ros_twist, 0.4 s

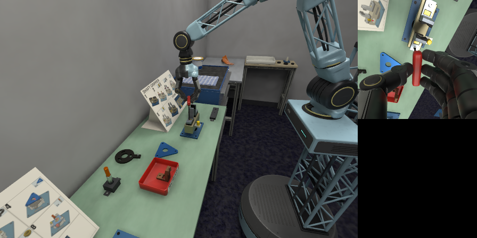R 705 28 1116, -7 5 -100, -99 -16 6, 12, tips 0 -19 176, 30 16 178, 0 16 177, -30 16 178. Camera 573 858 1511, 19 -82 -53, -98 -20 -4

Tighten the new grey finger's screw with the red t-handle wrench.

twist: {linear: {x: 0.000, y: 0.000, z: 0.013}, angular: {x: 0.00, y: 0.00, z: 0.10}}
gripper: {position: 0.000}
thumb: {thumb_x: 0.000, thumb_y: 0.000, thumb_z: 0.000}
index: {index_x: 0.000, index_y: 0.000, index_z: 0.000}
middle: {middle_x: 0.000, middle_y: 0.000, middle_z: 0.000}
ring: {ring_x: 0.000, ring_y: 0.000, ring_z: 0.000}
